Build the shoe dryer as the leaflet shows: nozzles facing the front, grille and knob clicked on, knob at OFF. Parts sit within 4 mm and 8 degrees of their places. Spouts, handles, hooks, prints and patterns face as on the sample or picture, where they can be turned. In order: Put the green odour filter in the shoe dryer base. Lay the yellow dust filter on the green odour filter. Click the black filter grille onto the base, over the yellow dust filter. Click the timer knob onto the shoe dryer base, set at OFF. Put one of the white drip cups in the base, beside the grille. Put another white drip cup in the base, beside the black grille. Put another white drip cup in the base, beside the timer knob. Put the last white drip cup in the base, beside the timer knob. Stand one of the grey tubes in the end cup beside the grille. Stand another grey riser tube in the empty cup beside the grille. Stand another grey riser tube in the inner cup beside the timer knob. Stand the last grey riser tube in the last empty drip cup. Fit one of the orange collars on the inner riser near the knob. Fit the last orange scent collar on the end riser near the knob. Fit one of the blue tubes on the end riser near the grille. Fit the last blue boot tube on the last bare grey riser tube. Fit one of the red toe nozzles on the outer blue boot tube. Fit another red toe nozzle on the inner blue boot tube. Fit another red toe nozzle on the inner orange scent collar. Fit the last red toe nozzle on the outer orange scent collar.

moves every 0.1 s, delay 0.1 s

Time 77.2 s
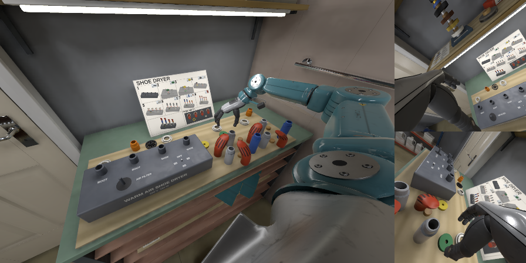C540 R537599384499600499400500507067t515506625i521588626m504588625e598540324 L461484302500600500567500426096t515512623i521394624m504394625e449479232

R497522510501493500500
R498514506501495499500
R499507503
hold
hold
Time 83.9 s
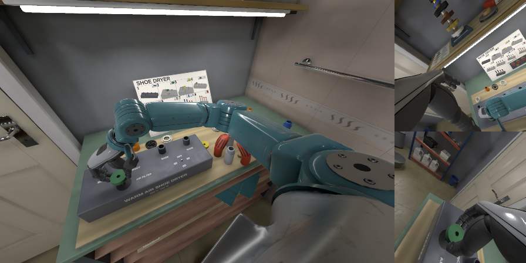C540 R439589306500600502401500488041t515514624i521571625m504571625e526557339 L461485302500600500567500426096t515512623i521394624m504394625e449479233

R500512500e503503500
R500512500
R500512500
R500509500
R500504500
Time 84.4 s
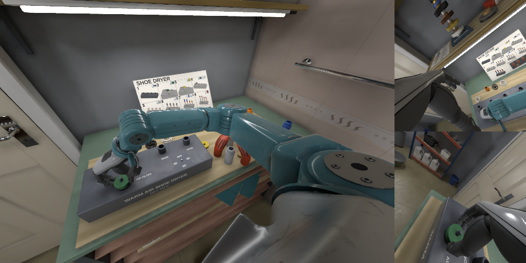C540 R439596306500600502401500488041t515514624i521571625m504571625e528560339 L461485302500600500567500426096t515512623i521394624m504394625e449479233

R500502500
hold
hold
hold
R500499500t500503500i500498500
R500498500t500499500i500499500m500499500
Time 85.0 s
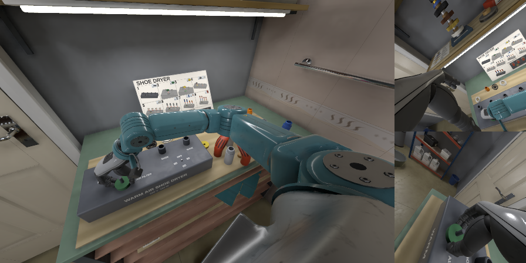C540 R439597306500600502401500488041t515514624i521571625m504571625e528560339 L461485302500600500567500426096t515512623i521394624m504394625e449479233

R500498500i500501500m500501500
R500498500t500498500i500502500m500502500
R500493500t500498500i500503500m500503500
R500486500t500497500i500503500m500504500
R501476500t500493500i500511500m500511500
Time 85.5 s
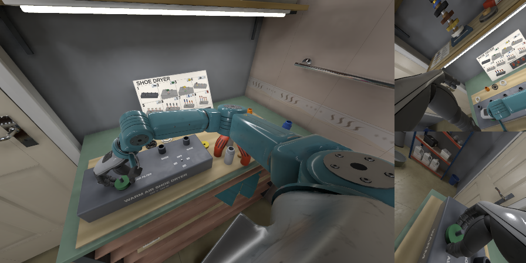C540 R439595306500600502401500488046t515512625i521573625m504573625e527559339 L461485302500600500567500426096t515512623i521394624m504394625e449479233

R503467502500501500500t500491500i500514500m500514500
R510461509500506500500t500494500i500512500m500512500
R520460518500511500500t500498500
R532473529500517500500t500501500
R541491537499522500500e547491508
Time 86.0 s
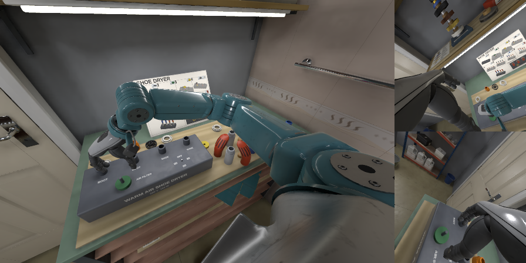C540 R444578310500600503400500496068t515504625i521587626m504587625e530551341 L461485302500600500567500426096t515512623i521394624m504394625e449479233

R545504540499525501500
R546509540500525500500
R546512540500524500500
R545512540499524500500
R545512540499525500500
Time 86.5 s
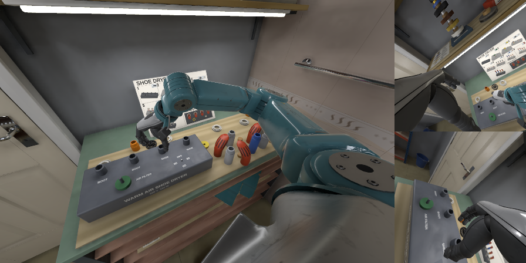C540 R470579333499600501410499544068t515505625i521588626m504588625e563549342 L461485302500600500567500426096t515512623i521394624m504394625e449479233

R545511540500525499500
R545512540500524499500
R545512540500524500500
R544515539500524500500
R541519536500522500500
